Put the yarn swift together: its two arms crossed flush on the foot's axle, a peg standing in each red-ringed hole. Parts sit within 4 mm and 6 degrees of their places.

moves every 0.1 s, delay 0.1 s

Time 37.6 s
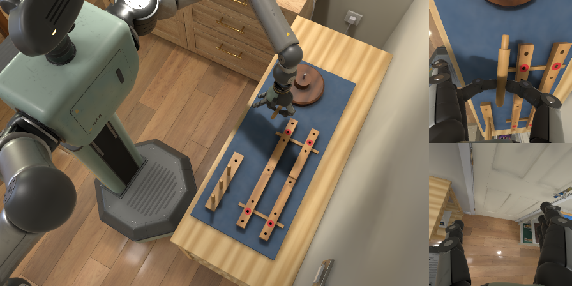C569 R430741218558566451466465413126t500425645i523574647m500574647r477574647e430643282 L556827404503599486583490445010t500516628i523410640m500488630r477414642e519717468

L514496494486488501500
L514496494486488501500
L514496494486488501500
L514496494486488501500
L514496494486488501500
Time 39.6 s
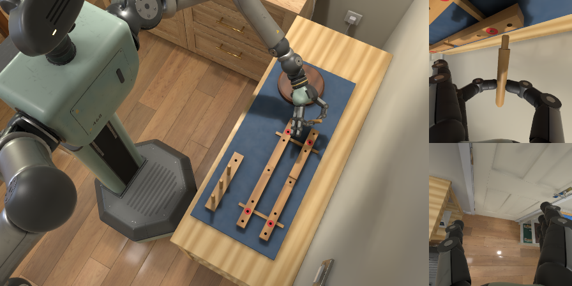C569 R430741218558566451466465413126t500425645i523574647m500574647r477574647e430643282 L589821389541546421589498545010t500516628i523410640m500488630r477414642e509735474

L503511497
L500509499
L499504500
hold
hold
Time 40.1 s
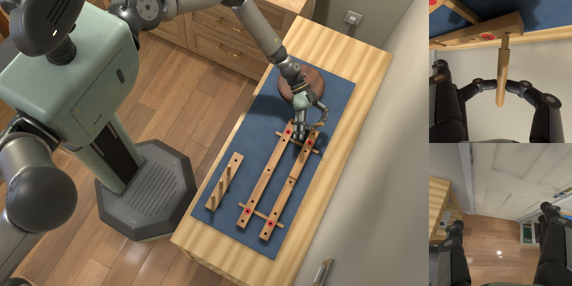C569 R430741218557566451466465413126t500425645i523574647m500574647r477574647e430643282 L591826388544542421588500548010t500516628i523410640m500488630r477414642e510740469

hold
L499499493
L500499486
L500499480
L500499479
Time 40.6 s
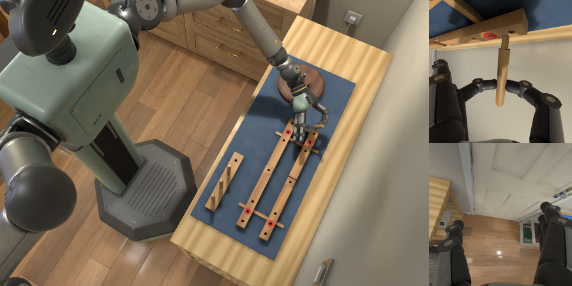C569 R430741218558566451466465413126t500425645i523574647m500574647r477574647e430643282 L591827385544542421588500548010t500516628i523410640m500488630r477414642e510741468

L499498478
L499498480
L499500485
L499503490
L499504495
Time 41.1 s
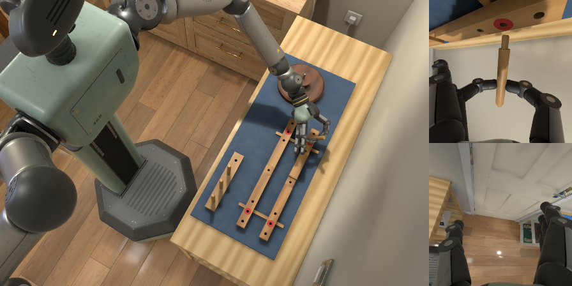C569 R430741218558566451466465413126t500425645i523574647m500574647r477574647e430643282 L591827374544542421588500548010t500516628i523410640m500488630r477414642e512743464

L499504498
hold
L499500500
hold
hold
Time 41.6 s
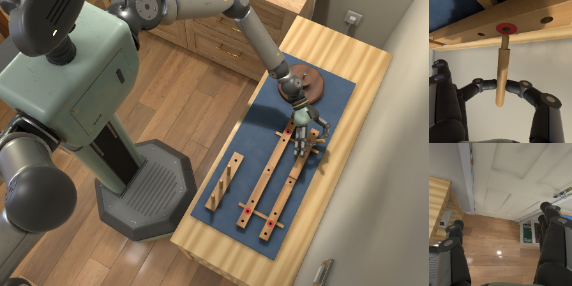C569 R430741218558566451466465413126t500425645i523574647m500574647r477574647e430643282 L591829373544542421588500548010t500516628i523410640m500488630r477414642e512745462

hold
L499500500
L499501500
L498501500
L498501501
L499501500
L499501500
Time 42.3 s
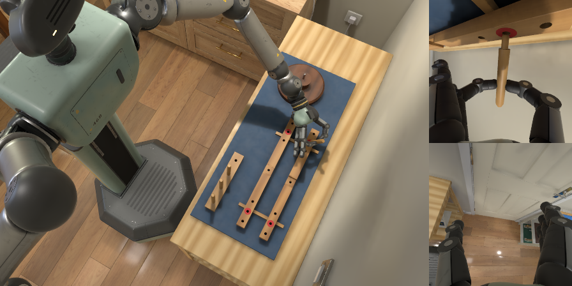C569 R430741218558566451466465413126t500425645i523574647m500574647r477574647e430643282 L591830373544542421588500548010t500516628i523410640m500488630r477414642e512745461

L499501500
L499501500
L499501500
L498501500
L498501500
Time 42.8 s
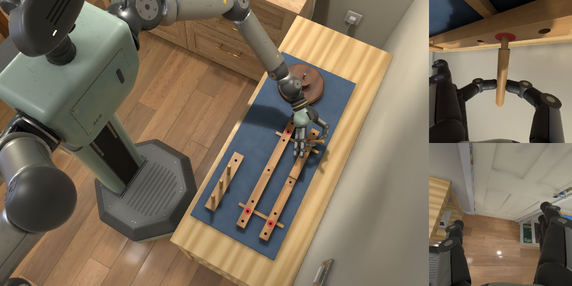C569 R430741218558566451466465413126t500425645i523574647m500574647r477574647e430643282 L591831373544542421588500548010t500516628i523410640m500488630r477414642e512746460

L498501500
L499499500
hold
hold
hold
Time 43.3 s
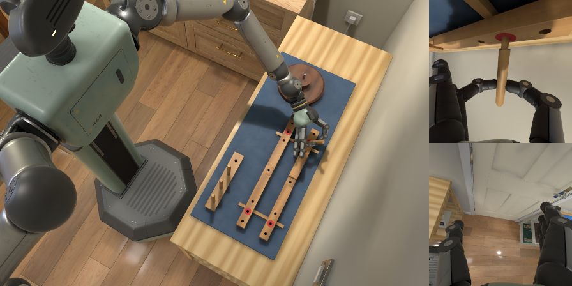C569 R430741218558566451466465413126t500425645i523574647m500574647r477574647e430643282 L591831373544542421588500548010t500516628i523410640m500488630r477414642e512747460

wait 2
L498498502503500501500
L497498504505500503500
L496498505506500504500
L496498504507500504500
L496499504507500504500i500501501m500508496r500497498
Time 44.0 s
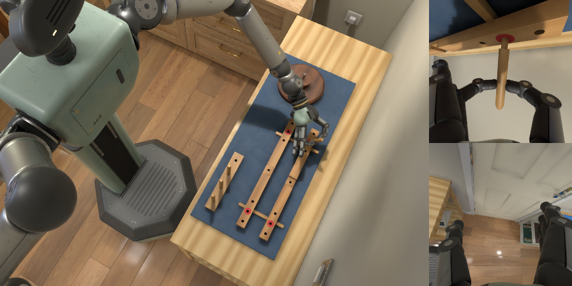C569 R430741218558566451466465413126t500425645i523574647m500574647r477574647e430643282 L590831374542550424587500548010t500516628i523410640m500488630r477414642e513743462

L496499505507500504500
L496499505507500504500
L497499504507500504500
L497499504507500504500
L497499504507500504500
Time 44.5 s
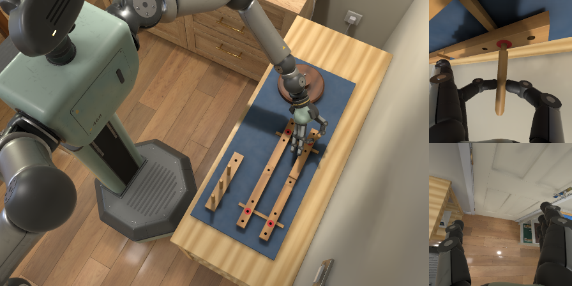C569 R430741218558566451466465413126t500425645i523574647m500574647r477574647e430643282 L589831377538562432587500549010t500516628i523413641m500489630r477414642e515737464

L496499504506500504500
L496499504506500503500
L497499502504500502500
hold
hold
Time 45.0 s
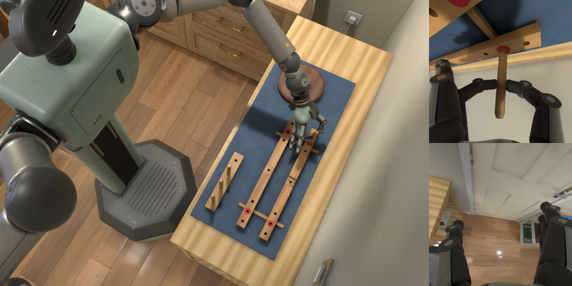C569 R430741218558566451466465413126t500425645i523574647m500574647r477574647e430643282 L588832379535571438587500549010t500516628i523413641m500489630r477414642e516734464

hold
L499501501m500509495
L499503502
L499504502
L499504501t500495498
L499504500
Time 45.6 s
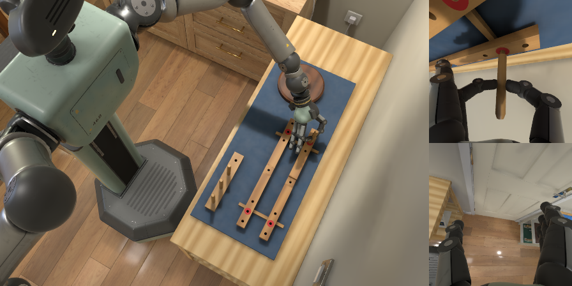C569 R430741218558566451466465413126t500425645i523574647m500574647r477574647e430643282 L588832379535570438587500549010t500516628i523413641m500489630r477414642e516734464

L498504500
L498504501
L499505501
L499505501
L498504501
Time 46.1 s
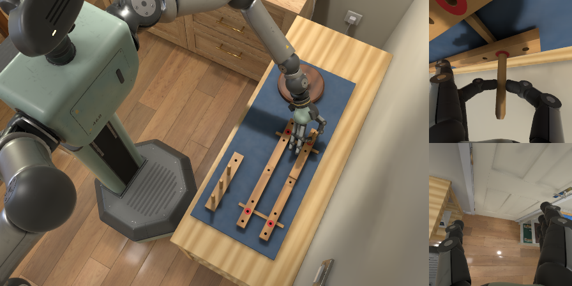C569 R430741218558566451466465413126t500425645i523574647m500574647r477574647e430643282 L588834379535570438587500549010t500516628i523413641m500489630r477414642e516735463

L498503501
hold
hold
L499499500
hold
hold
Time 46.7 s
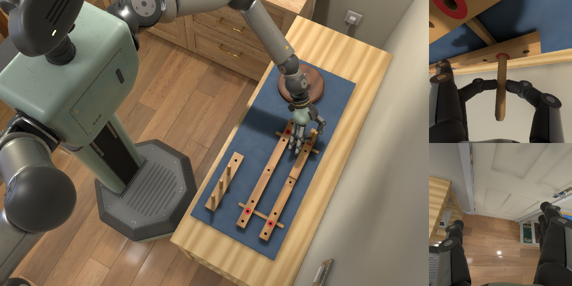C569 R430741218558566451466465413126t500425645i523574647m500574647r477574647e430643282 L588835379535571438587500549010t500516628i523413641m500489630r477414642e516736463

hold
hold
L499499500
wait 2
L499500500500502500500t500497498m500506497r500498499
L499501501500503500500t500499499i500499500m500502499r500499500
Lt500501500m500499500
hold
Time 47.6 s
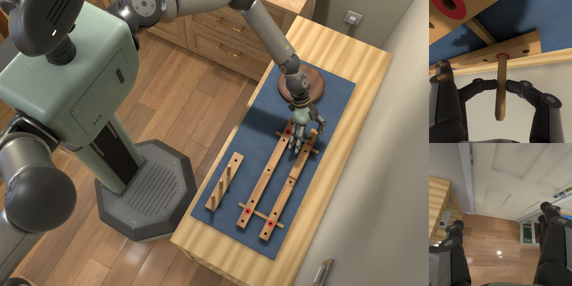C569 R430741218558566451466465413126t500425645i523574647m500574647r477574647e430643282 L588835379533571437588500547010t500516628i523413641m500488630r477413641e517736462

Lt500501500
L499498500t500501500i500501501m500499500r500499500
L497493504500499499500t500504500i500501501m500496500r500498499
L494487510500497499500t500508501i500494496m500491500r500493495
L490483514t500511501i500490492m500489500r500488492
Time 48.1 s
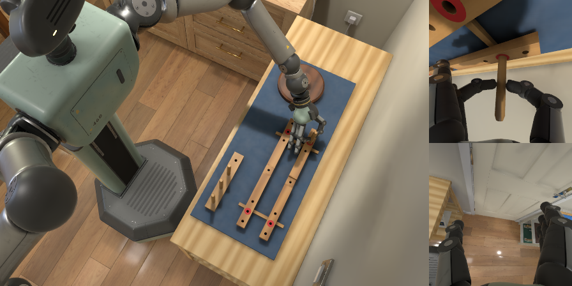C569 R430741218557566451466465413126t500425645i523574647m500574647r477574647e430643282 L587834380533571438588500547015t500518628i523412641m500486630r477414642e516735463

L489481515t500511501m500489500r500489491
L492484512t500507501i500495496r500491493
L495489508i500495496r500493494
L497494503t500501500i500489491r500495496
Li500490492
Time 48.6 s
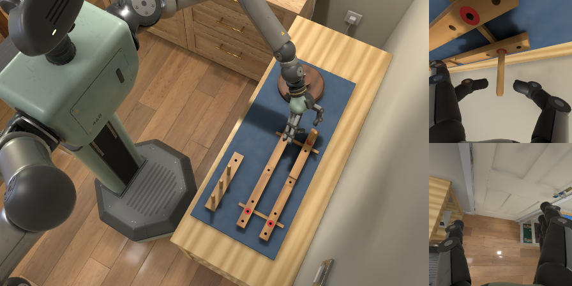C569 R430741218558566451466465413126t500425645i523574647m500574647r477574647e430643282 L584827387535571438587499549039t500530629i523407637m500473630r477400632e513729472

Li500493494
hold
Lm500499501
Lt500505506m500494506
Lt500517514m500480515
Lt500533517m500465516
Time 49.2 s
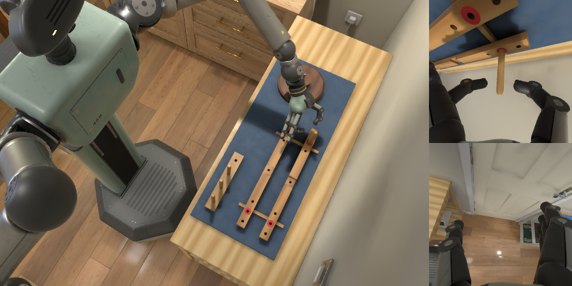C569 R430741218558566451466465413126t500425645i523574647m500574647r477574647e430643282 L583826387535570438587499549042t500531630i523398630m500471632r477398629e513729473

Lt500538510m500462509
Lt500528504
Lt500518498m500488499
hold
hold
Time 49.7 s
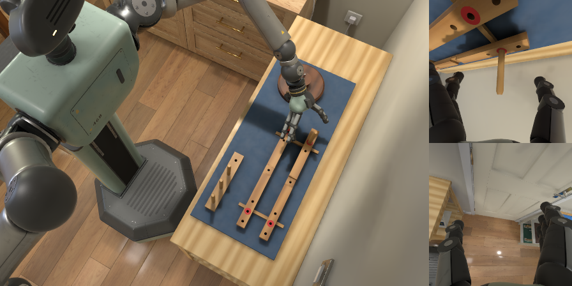C569 R430741218558566451466465413126t500425645i523574647m500574647r477574647e430643282 L584826387535570438587499549126t500572646i523398630m500427647r477398629e513729473

L496493505500501500500t500499500m500502500
L492487510501503501500t500495500m500506500
L483481512502505501500t500491500m500509500
L472479509502506500500t500489500m500510500
L462485497502507500500t500490500m500510500
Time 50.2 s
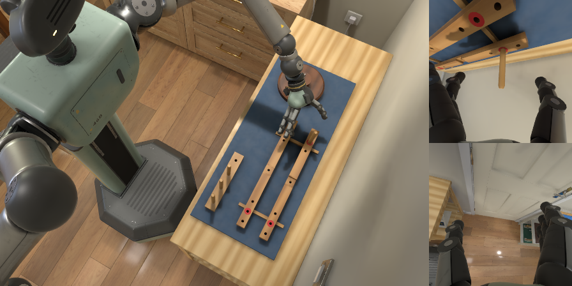C569 R430741218557566451466465413126t500425645i523574647m500574647r477574647e430643282 L580822390532572438589500545120t500570645i523398630m500432647r477398629e511725477

L455493484502507501500t500492500m500511500
L452498478502507502500t500493500m500511500
L452499476502507501500t500494500m500511500
L453499477502508501500t500494500m500511500
L451498478502508501500t500493499m500512500
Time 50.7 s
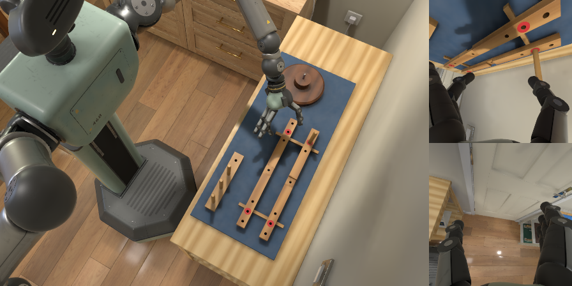C569 R430741218558566451466465413126t500425645i523574647m500574647r477574647e430643282 L557818384523574437594499534091t500558646i523398630m500449647r477398629e507721482

L451497478502507501500t500492499m500512500
L451498477502507501500t500491500m500512500
L452499477503508501500t500491500m500505500e507505492
L453499478503507501500t500491500m500504500e508506490
L457498479502506501500t500491500m500502500e508508489
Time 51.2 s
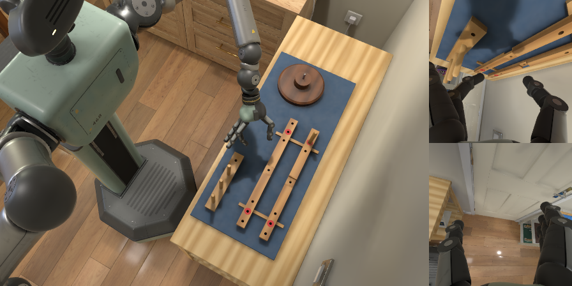C569 R430741218558566451466465413126t500425645i523574647m500574647r477574647e430643282 L530818372513578438598499520065t500548645i523398630m500465647r477398629e508723481

L459499481502506501500t500491500
L466498485501506500500t500496500
L473499488501504501500t500495500
L482499492501503501500t500498499m500504499
L489499495t500492498i500502501m500513497r500502502
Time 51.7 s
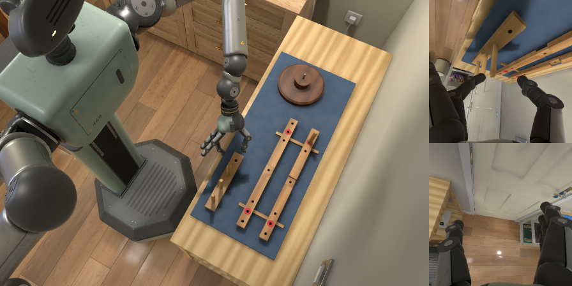C569 R430741218558566451466465413126t500425645i523574647m500574647r477574647e430643283 L511818363506580440599500510054t500538645i523398630m500466647r477398629e511727476

Lt500498500i500500499m500500499r500500499
Li500499499m500496501
Lt500501501
Lm500497501r500496496
L499500500t500498500m500502500r500496497
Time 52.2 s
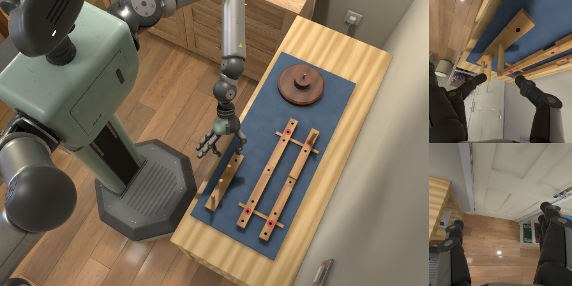C569 R430741218558566451466465413126t500425645i523574647m500574647r477574647e430643283 L508817362505580440600500509050t500535645i523397629m500468646r477401632e511728475

L499505496t500495500m500505500
L499511491t500495500m500505500
L500517487t500495500m500505500
L501520485500500499500t500495500m500505500
L501520486t500495500m500505500
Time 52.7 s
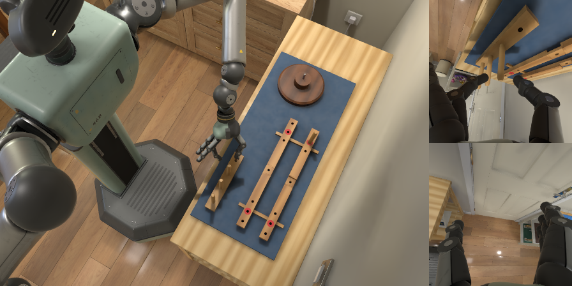C569 R430741218558566451466465413126t500425645i523574647m500574647r477574647e430643283 L508822358505580440600501508041t500531645i523397629m500472647r477398629e513732471

L500517488t500495500m500505500
L500512491t500495500m500505500
L500507494t500495500m500505500
L499503497t500495500m500505500
Lt500495500m500505500
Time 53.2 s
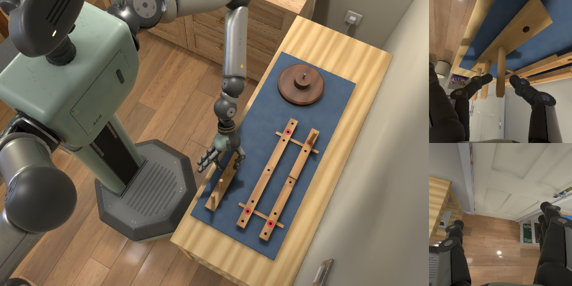C569 R430741218558566451466465413126t500425645i523574647m500574647r477574647e430643283 L509830352505580440600500508027t500524645i523397629m500479647r477397629e515739464

Lt500495500m500505500
Lt500495500m500505500
Lt500495500m500505500
Lt500495500m500505500
Lt500495500m500505500
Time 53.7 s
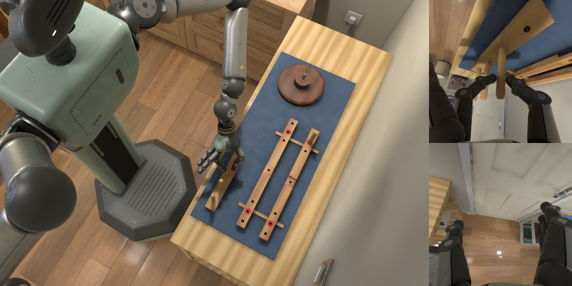C569 R430741218558566451466465413126t500425645i523574647m500574647r477574647e430643283 L509831352505580440600500509014t500517645i523397629m500486647r477397629e515739464

Lt500494498i500502502m500510496r500502502
Lt500487494i500506505m500521489r500505504
Lt500482490m500529483r500506505
Lt500482491i500506505m500527485r500506505
Lt500481491i500506505m500528485r500506505
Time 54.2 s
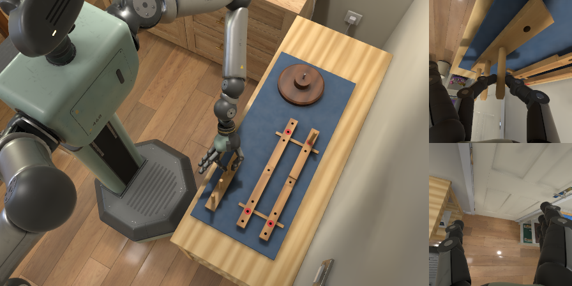C569 R430741218558566451466465413126t500425645i523574647m500574647r477574647e430643283 L509831352505580440600500509009t500515645i523402633m500489646r477402633e515739464

L499498500t500482492i500506505r500506505
L500491501i500507505r500507505
L501481502
L506473506500497500500
L514469512500494500500i500503502r500502501
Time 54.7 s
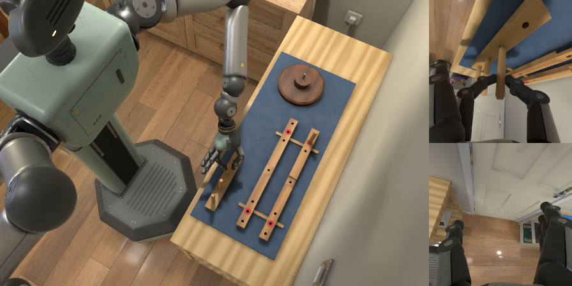C569 R430741218558566451466465413126t500425645i523574647m500574647r477574647e430643283 L509827352505580440600500509008t500515644i523410640m500489646r477410639e515737465

L528477521500489500500i500503502r500503501e496478518
L538488528500485500500e493480519
L540495531500482500500i500501500r500504502e491485518
L539496529499481500500r500506503
L540498530500481500500i500501500r500507503
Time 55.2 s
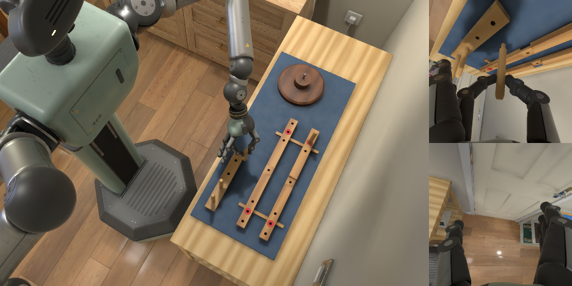C569 R430741218558566451466465413126t500425645i523574647m500574647r477574647e430643282 L525817363518580443595500531008t500515644i523414642m500489646r477415641e512727475

L541499531500482500500i500504502
L543500532500482500500
L542502531500483500500i500505502r500502501
L541502530500485500500
L538502529500487500500i500503501
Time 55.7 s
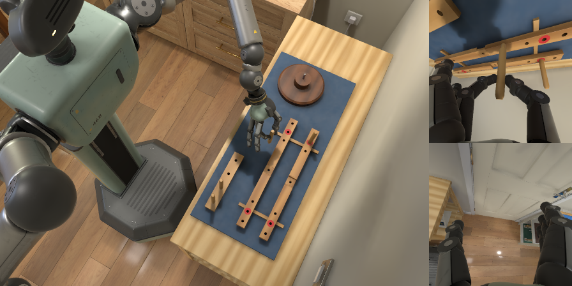C569 R430741218558566451466465413126t500425645i523574647m500574647r477574647e430643282 L549817380536580452579501561008t500515644i523418643m500489646r477422645e508722481

L531502524500490500500i500503501
L525501518500492500500
L516500512500494500500
L509500507501496499500
L503500503
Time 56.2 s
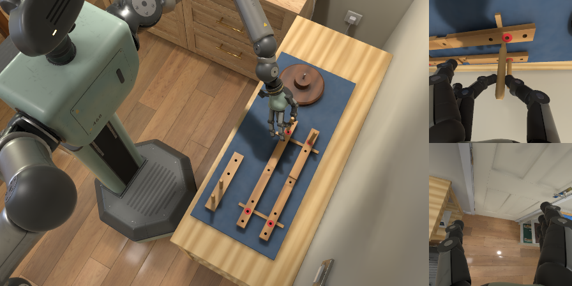C569 R430741218558566451466465413126t500425645i523574647m500574647r477574647e430643282 L566818391544580459567502574008t500515644i523422645m500489646r477423645e507721482

hold
hold
L498500500
L499502500499500501500
L499504500
L499505500499500501500
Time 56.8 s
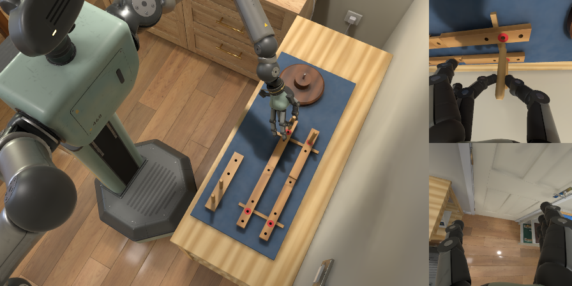C569 R430741218558566451466465413126t500425645i523574647m500574647r477574647e430643282 L567819392544580460566501575008t500515644i523422645m500489646r477423645e507722481

L499505500
L499505500499500500500
L498504500
L498503500
L499501500
